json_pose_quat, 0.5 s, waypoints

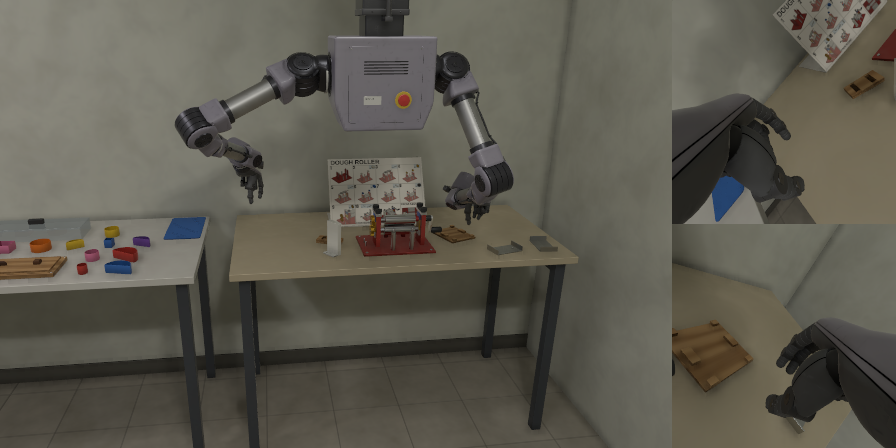R 287 -436 126, 18 -8 -98, 63 -75 18, 37, tips 15 21 125, 23 72 125, 5 73 125, -11 40 66, -27 37 59. L 318 385 231, 0 0 -100, -94 34 0, 32, tips 15 -14 124, 23 -79 126, 5 -44 74, -11 -40 66, -27 -37 59. Base. Camera -1626 334 822, 93 -12 -34, -13 -99 0
{"right": {"position": [0.287, -0.436, 0.126], "rotation": [0.070, 0.933, 0.344, 0.073], "gripper": 0.037, "thumb": [0.015, 0.021, 0.125], "index": [0.023, 0.072, 0.125], "middle": [0.005, 0.073, 0.125], "ring": [-0.011, 0.040, 0.066], "little": [-0.027, 0.037, 0.059]}, "left": {"position": [0.318, 0.385, 0.231], "rotation": [0.001, -0.574, 0.819, 0.001], "gripper": 0.032, "thumb": [0.015, -0.014, 0.124], "index": [0.023, -0.079, 0.126], "middle": [0.005, -0.044, 0.074], "ring": [-0.011, -0.040, 0.066], "little": [-0.027, -0.037, 0.059]}, "base": [0.000, 0.000, 0.000]}

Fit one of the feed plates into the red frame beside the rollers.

{"right": {"position": [0.244, -0.511, 0.055], "rotation": [0.155, 0.976, 0.154, 0.025], "gripper": 0.038, "thumb": [0.015, 0.020, 0.125], "index": [0.023, 0.073, 0.125], "middle": [0.005, 0.074, 0.125]}, "left": {"position": [0.318, 0.385, 0.232], "thumb": [0.015, -0.013, 0.124], "index": [0.024, -0.079, 0.126]}}
